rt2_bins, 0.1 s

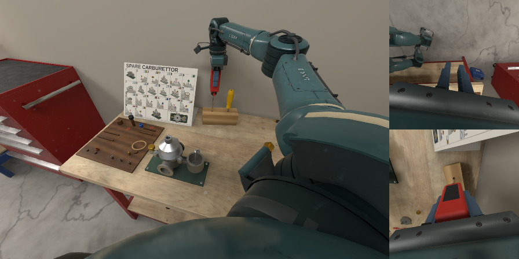R 519 -561 1039, -1 -1 -100, 72 -69 0, 42. L 363 318 1101, 1 -1 -100, 96 29 1, 16. Base. Head -42 42. Camera 92 -56 1331, 55 -49 -68, -66 -75 0

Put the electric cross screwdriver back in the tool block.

0 128 128 128 128 128 128 181 128 128 128 128 128 128 218 128 128 128 128 128
